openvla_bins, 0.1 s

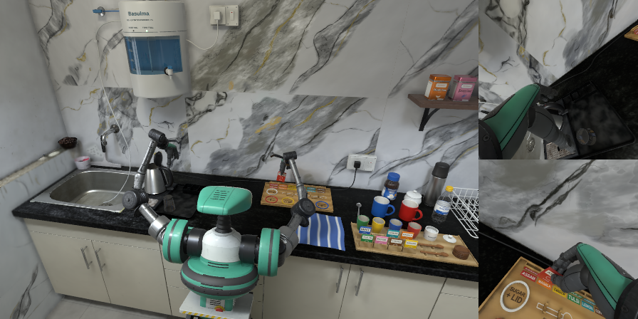R 268 82 1785, -12 82 56, 21 -53 82, 1, tips 16 38 124, 24 54 126, 7 54 126, -10 42 57, -22 41 52. L -363 14 1550, 1 89 45, -18 44 -88, 96, tips 15 12 123, 21 -106 124, 4 -106 125, -13 -107 122, -28 -104 102. Base. Camera 1010, -1 -89 -45

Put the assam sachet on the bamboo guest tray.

121 128 137 128 127 129 0 128 128 128 128 128 128 128 128 128 128 128 128 128 128 128 128 128 128 128 128 128 255 128 128 128 128 128 128 128 128 128 128 128 128 128 128 128 128 128 128
